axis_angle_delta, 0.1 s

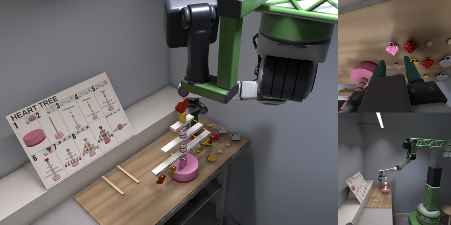R 764 -265 100, -3 13 -99, -13 -98 -13, 49. Base. Camera 169 640 962, 50 -64 -58, -81 -59 -4

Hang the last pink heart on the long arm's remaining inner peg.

position: 1.5 0.7 -2.9; rotation: 0.17 0.98 0.10 5.0
base: 0.0 0.0 0.0
